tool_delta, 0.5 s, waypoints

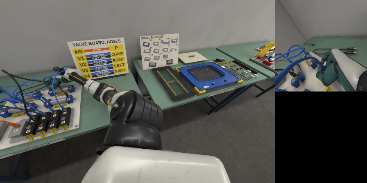R -610 507 446, -59 47 -66, -75 -2 66, 1, tips 20 35 105, 19 58 108, 7 45 63, -10 43 56, -22 42 51. Base. Head -85 49. Camera 578, 3 76 65, 100 -4 0

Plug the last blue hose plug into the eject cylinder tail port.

R491497504501499502499t500520489i504479485m500500500r500501499l501500500 B500500500
